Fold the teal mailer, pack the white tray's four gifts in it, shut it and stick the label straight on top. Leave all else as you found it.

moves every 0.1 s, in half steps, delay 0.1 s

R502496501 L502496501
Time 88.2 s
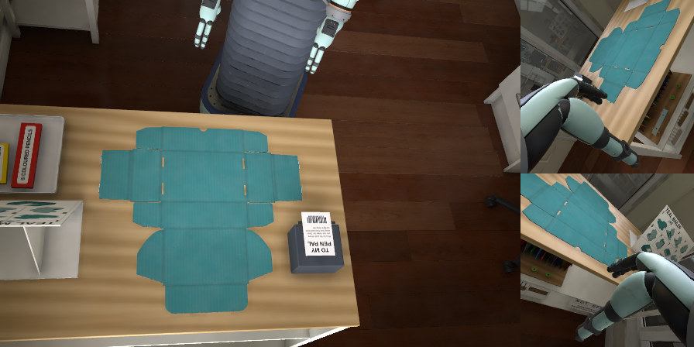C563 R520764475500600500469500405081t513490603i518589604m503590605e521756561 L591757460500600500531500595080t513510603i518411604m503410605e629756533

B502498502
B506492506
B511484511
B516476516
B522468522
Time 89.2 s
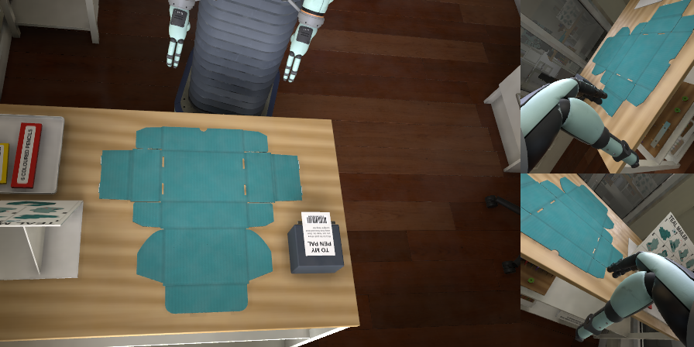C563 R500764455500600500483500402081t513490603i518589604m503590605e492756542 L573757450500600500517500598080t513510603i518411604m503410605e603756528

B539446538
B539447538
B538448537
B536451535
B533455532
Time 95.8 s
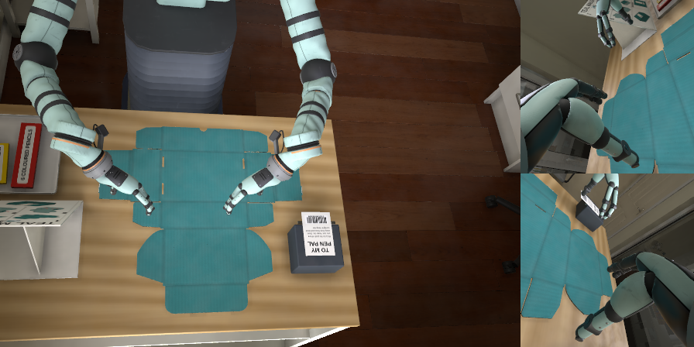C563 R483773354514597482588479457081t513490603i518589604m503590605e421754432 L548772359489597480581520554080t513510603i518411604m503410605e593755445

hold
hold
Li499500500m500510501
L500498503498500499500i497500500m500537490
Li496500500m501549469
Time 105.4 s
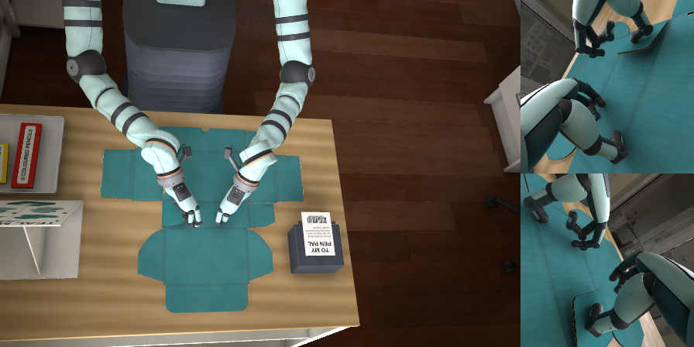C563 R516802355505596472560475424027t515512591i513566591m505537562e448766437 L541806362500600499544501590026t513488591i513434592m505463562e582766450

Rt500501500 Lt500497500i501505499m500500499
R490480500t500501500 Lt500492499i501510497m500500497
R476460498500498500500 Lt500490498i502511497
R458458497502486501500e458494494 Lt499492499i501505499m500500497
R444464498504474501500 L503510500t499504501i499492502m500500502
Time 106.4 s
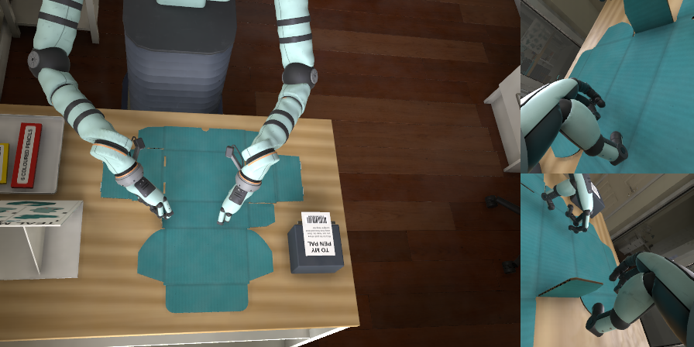C563 R494788354512597478579478443026t514513590i513566591m505537562e427760434 L542802362501600500544500590028t512489591i513433591m505463562e583765449

R452446530505486497500 L494454523500508500500i500501500
R449468546505486497500 L489470532500514500500t500499500
R439488556507484498500 L484488541500520500500
R432496561507482498500 L483496546500522500500
R431500562507482498500 L485498547502522501500
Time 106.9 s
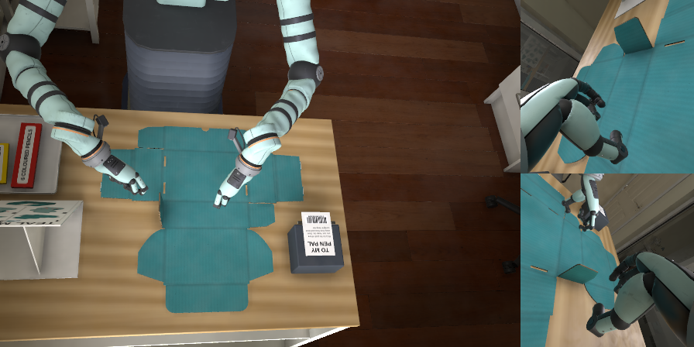C563 R477779367517597485587478455025t513513590i513566591m505537562e407756440 L538794372501600499557500582026t513488591i513434591m505463562e588766452

R432504561508482499500 L485498547502522501500
R436510559508482499500 L485500547503522500500
R452536546506486499500 L483500546501524498500
R470566527503492500500e499534533 L483502546500522500500
R486582514503496500500 L487514541502518501500
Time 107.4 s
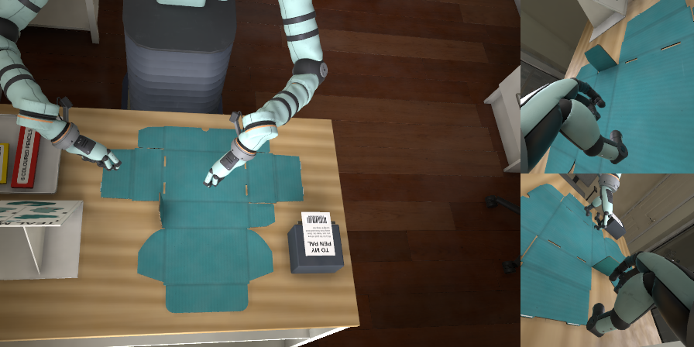C563 R462788380519598492592479466025t513513590i513566591m505537562e396759452 L533795384501600499573500569026t513488591i513434591m505463562e592768457

R496584507 L490526534502516501500
R500552503 L495518519502510501500
R502516501
L500500503
hold
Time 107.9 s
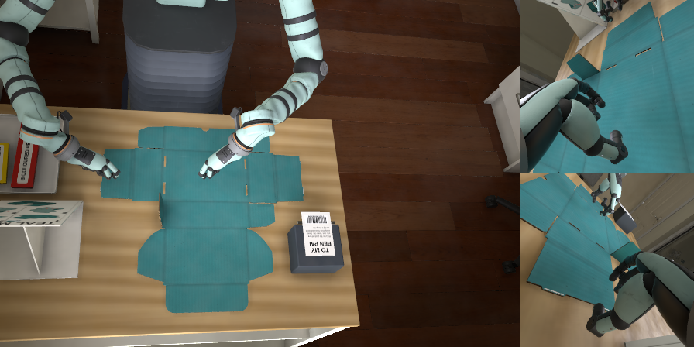C563 R462800381519598493592480467025t513513590i513566591m505537562e399765454 L532799388501600500578500563026t513488591i513434591m505463562e593770459

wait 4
L502498501
hold
hold
R508514506500502500500 L506514502
R514528509 L507530504499502502500
R512526507498502499500 L506530502
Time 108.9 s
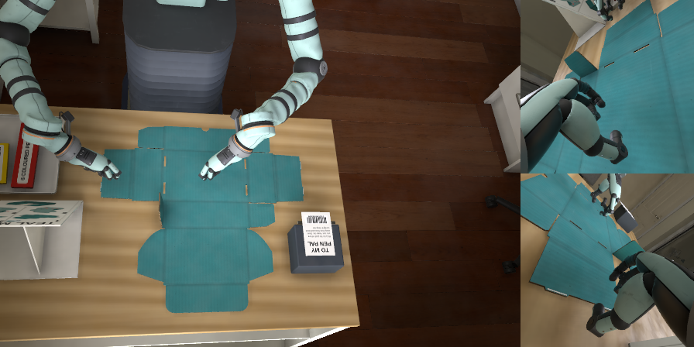C563 R463802381519598493592480466025t513513590i513566591m505537562e400765455 L533802388500600500578500563026t513488591i513434591m505463562e592771460

R511518506 L503524503
R513508503 L500522503
R516500503 L499520502
R514500501 L493516502
R511500499 L487516500t501499500
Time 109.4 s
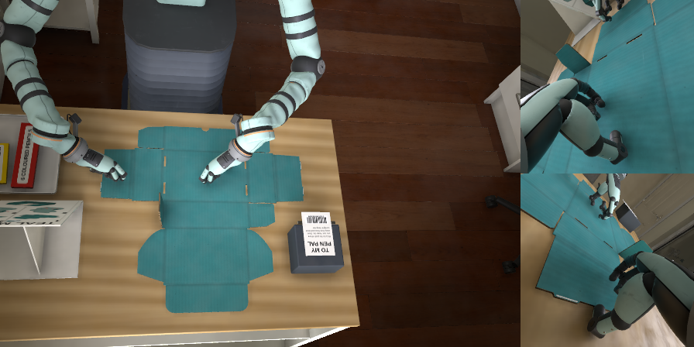C563 R466806382519598492592479466027t511512591i513566591m505537562e403768455 L533807389500600499578500562026t511488590i513435591m505463562e591773462

R510500498t503502500
Li500499501
R508500499t504503499 Lt504499500
Rt504504499
Li499498502
Rt504505499 Li499497502
Lt504500501
Li499496503
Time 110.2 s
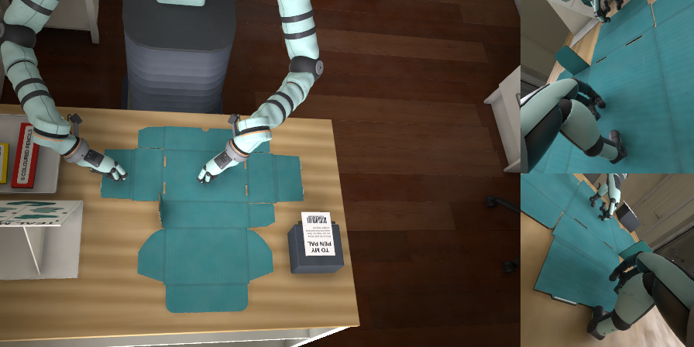C563 R466806382519598492592479466028t512511591i513566591m505537562e403768455 L532807388500600499578500562023t512486590i514437590m505463562e591773461

Rt505506498 Li499495503
R507496501
R509490502t505506498 Lt504501501i499494503
R512484502t505506497 Li499493503
R513480500
R514476501 Li498492503
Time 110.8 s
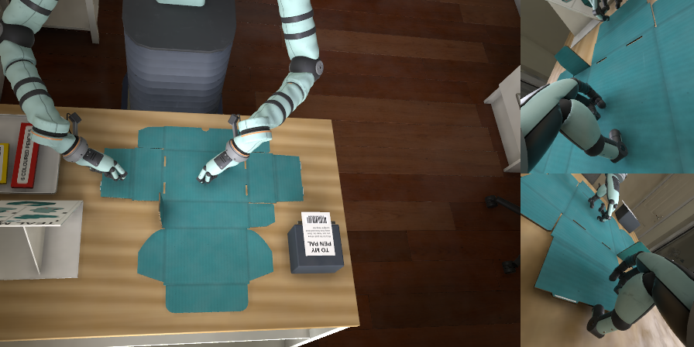C563 R466804382519598492592479466026t513512591i513566591m505537562e402767455 L532807388500600499578500562023t513486590i514437591m505463562e591773461

R517476501t505506497 Li498491503
R516484503 Lt504502501
Li498491503
Rt506505497 Li498491503
Li498491503
